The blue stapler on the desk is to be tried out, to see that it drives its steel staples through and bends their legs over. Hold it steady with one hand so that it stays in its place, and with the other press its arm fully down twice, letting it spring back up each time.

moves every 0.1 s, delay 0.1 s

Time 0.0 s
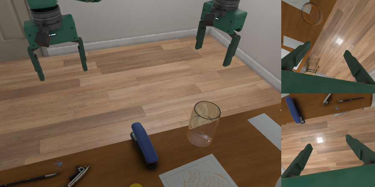C541 R449591376504600496407502463104e471556465 L556590398498600500446499584104e581549487

hold
B500495500
B500483500
B500467500
B500454500
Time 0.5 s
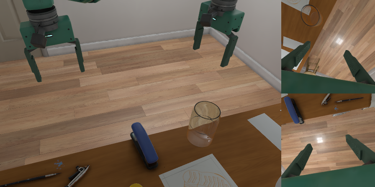C541 R445592375504600496407502463104e468556465 L553591397498600500446499584104e578549487

B500448499
B500447499
B500454500
B500466500
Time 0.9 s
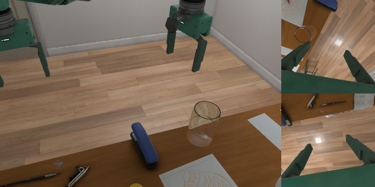C541 R422591368504600496407502464104e447556458 L530590390498600500446499584104e558549480

B500481500
hold
hold
hold
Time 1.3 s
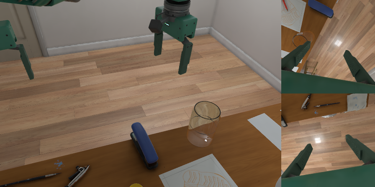C541 R415591366504600496407502464104e438556455 L523590388498600500446499584104e548549477

hold
hold
hold
hold
hold
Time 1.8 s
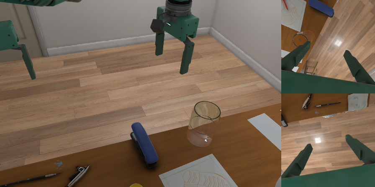C541 R416591366504600496407502464104e438556456 L524590389498600500446499584104e549549478

Re500505498 Le500499500
hold
R502501500498500500460 L500501499498499500460
R506503500494501501500 L499501497493497499460
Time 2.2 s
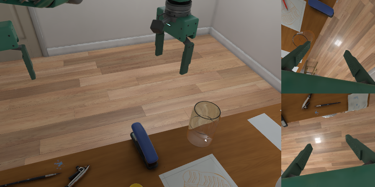C541 R416592366504600496407502464104e438557455 L524591389498600500446499584104e548549478

R511508501491503502500 L499505496489495499460
R515511502488504502500 L499507495485493499500
R517510501485504502500 L500507493483491499460
R517510501485503502500 L499507494482491500460
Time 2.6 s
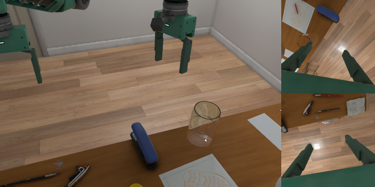C541 R421595366501598482405495468097e441565462 L523593386500598482439514578089e549556483

R517510501485503502500 L499506494482492500460
R517509502484504502500 L499506493482492501460
R518508503484504502500 L499506493482492501460
R517508503484503502500 L499506494482492502460
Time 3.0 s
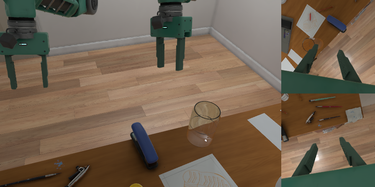C541 R428599367496592460404485475064e445575476 L523595384503591458430532564053e550566494

R517508502485503501500 L500505494482493502460
R517507502485503501500 L500505495482493502460
R517506502484503501500 L499504495481493503500
R516507504484503501500 L499504495481494503500
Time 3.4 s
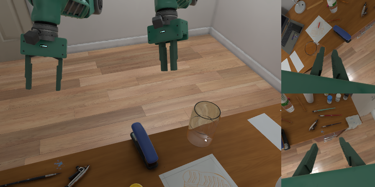C541 R435602368491581442404478484064e448581492 L523597381506577437423544546017e553575504

R516507504484503501500 L499504495482494504500
R517506503484503501500 L500504495481494504500
R517506504484503501500 L500503495481495504500
R517506505484503501500 L500504496481495505500
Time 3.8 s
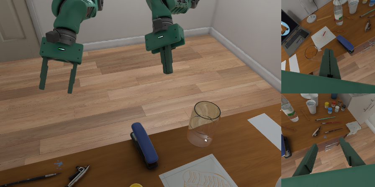C541 R442604370487565425404474494064e447584508 L522599379509558419417549526000e556581513

R517506504484502500500 L499502496481496505500
R517505504484502500500 L499503497481497506500
R517505505484502500500 L499502497481498506500
R518505505484502500500 L498503497481500507500
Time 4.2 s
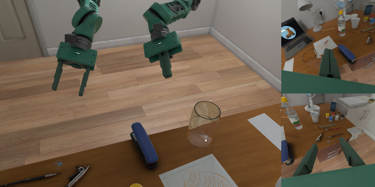C541 R449607372483547413404472503064e443584519 L522600378510535407412547509000e559586520

R518505505484501500500 L496502497482503508500
R518505505484500499500 L496503498485507509500
R519506505484498498500 L495504499488510510500
R520506505485496498500 L494505499491513511500
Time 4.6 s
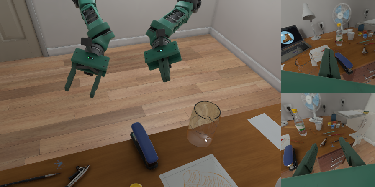C541 R457609374483526405404474510064e436585523 L521601377501514401407537504000e561590524

R521506505486493497500 L492506499494516510500
R521506505489490496500 L492507499497517510500
R520507505492489496500 L493507500500516509500
R516506505495490497500 L495505500502512506500
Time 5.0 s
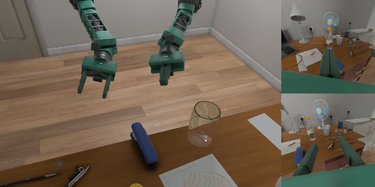C541 R466612376495509401402479503064e433587524 L517604377478505403406524523000e562592527

R513505504497491497500 L496503500503509504500
R511504503498492497500 L496504500504508504500e497468492
R513504503498492498500 L496505500506509504500e497471491
R517507504499489497500 L495507500510509503500e497466487
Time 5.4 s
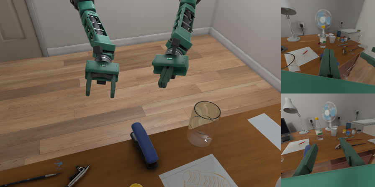C541 R471614378508504400402483492064e433588526 L516606377464508407408516537000e561580525

R520510505501487497500e503504503 L494510500513509503500e497464484
R521513505505487497500e505500502 L494510500516509503500e497470484
R520514505508489498500e503498499 L494510500517508502500e498483487
R514514504508493499500e501499499 L497509500514505501500e499493491
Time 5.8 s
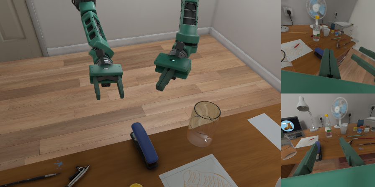C541 R479619380525508403404487474064e435588527 L513610377452524416414504551000e560567519

R510510503507496500500e500501500 L498507500510503501500e499498494
R508505501506498500500e500501500 L498504500507502501500e499499495
R508504500505498500500e501501499 L498503500506502501500e500499495
R508504500505499500500 L499503500506502500500
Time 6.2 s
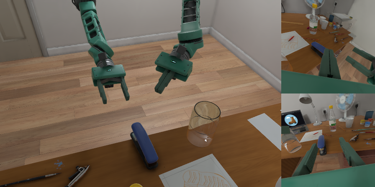C541 R483623381531517406406491467064e435588527 L512613377448534422416496554000e560565516

R508506501505499500500 L499504500507502500500
R508507501506499501500 L498504499507502500500
R508509501507499501500 L497507500508503500500e500510495
R509506501507499501500 L497504501508503500500
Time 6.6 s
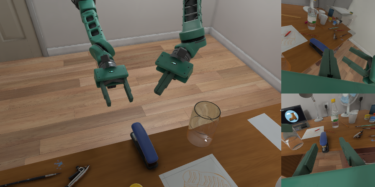C541 R487625381534524409407493464064e435586525 L512615377445542427418490556000e559561513

R509508501507499500500 L498504501509502500500
R509511499510499500500 L497505500512503500500
R511518497513499502500 L496508500516504500500
R510516494513499502500 L496507499516503500500
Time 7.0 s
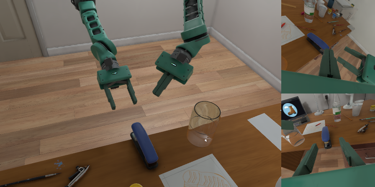C541 R490630381535535413408497461064e435587523 L510617377442552437421481558000e559562509

R508513494510499502500 L497505499512502499500
R504510498507500501500 L498506502508502499500
R502505501
L500499500
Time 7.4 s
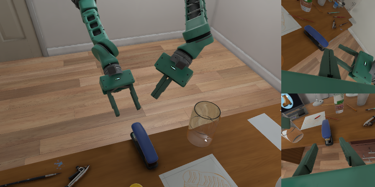C541 R493635379537546419409501459064e438582516 L509619377441562448422473557000e558556501

Le501541508
hold
hold
hold
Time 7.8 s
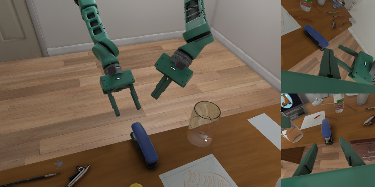C541 R493635379536547419409501459064e438577515 L509619377441562448422473557000e558565502

hold
hold
R505510489497500498500 L496503497
R511519479494500497500 L492506494
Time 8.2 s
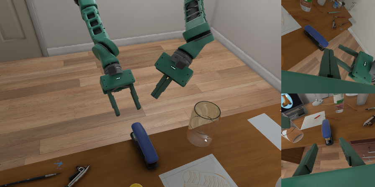C541 R493635378536546419409501459064e438577515 L509619377441562448422473557000e558566503

R514522474492501497500 L489509490
R513519477492501497500 L487510489
R510519482494501497500e507519480 L486511490
R508515484495500498500 L487509490
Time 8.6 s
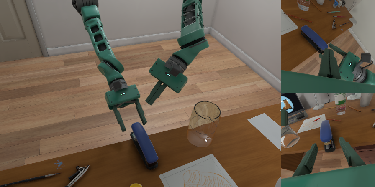C541 R498644368537536414408500460064e441583505 L504623373441562448422473557000e557566499

R506512488 L489509492
R504506491 L492504493
R502505495 L496503496
hold
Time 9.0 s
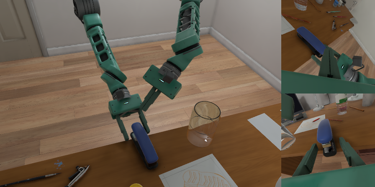C541 R501648364537532413408500461064e443590499 L500626370441562448422473557000e555568494

hold
hold
L500500500
hold
hold
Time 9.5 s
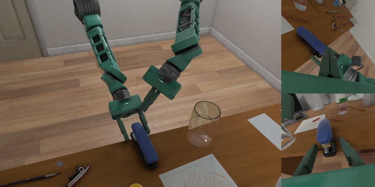C541 R501648364538532413408500460064e444591499 L500626370441562448422473557000e555568494

hold
R500501500500500499462 L495505496
L490509492
R500500499500500500500 L488512491
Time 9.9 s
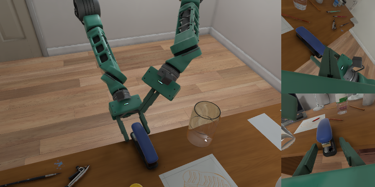C541 R501649364538532413408501461064e444591499 L499628369441562448422473557000e555568493

L490511492
R500501501 L493512495
L495510496
hold
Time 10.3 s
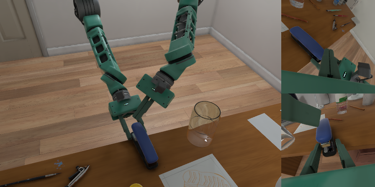C541 R501649364538533413408501461039e444591499 L495632366441562448422473557000e553568488

hold
L500500500
hold
hold
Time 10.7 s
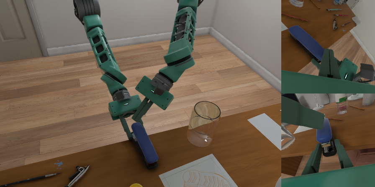C541 R501649364538533413408501461038e444591499 L494633366441562448422473557000e552568487

hold
hold
R501499500
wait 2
L500509500
L500518502
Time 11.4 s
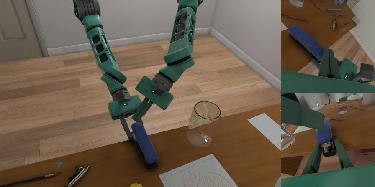C541 R501649364538533413408501461038e444591499 L494633366441562448422473557000e552568487

L501524504
L502525505
L502531507
L503530507
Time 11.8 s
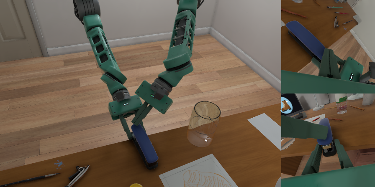C541 R501649364537533413408501461038e444591499 L494639366440561448423473557000e552570487

L504527506502500499500
hold
hold
L504523506
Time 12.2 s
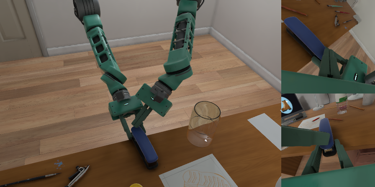C541 R501649364538533413408501461038e444591499 L494641367439559447423473558000e552571487

L504524506
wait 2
L504510503
L503496500
L502488498
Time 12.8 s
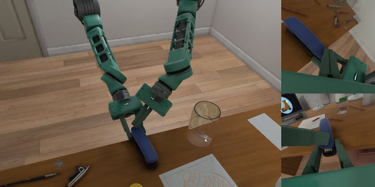C541 R501649364538533413408501461038e444591499 L494640366439559447423472558000e552571487

L501487498
L500490499
hold
hold
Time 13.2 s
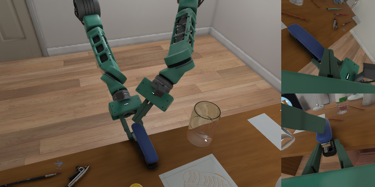C541 R501649364538533413408501460038e444591499 L494634365440561448422473557000e552569487

hold
hold
L501507501
L501516502
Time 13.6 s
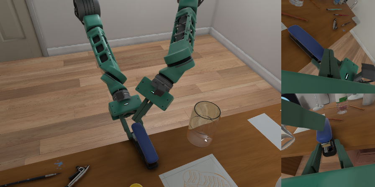C541 R501649364538533413408501460038e444591499 L494634365440561448422473557000e552568487

L501524504
L501527505
L502533507
L503532507
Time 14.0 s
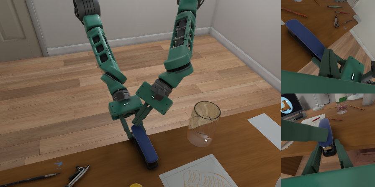C541 R501649364537533413408501461038e444591499 L494640366440560448423473558000e552570487

L503528506
L504525506
hold
hold
L503510503
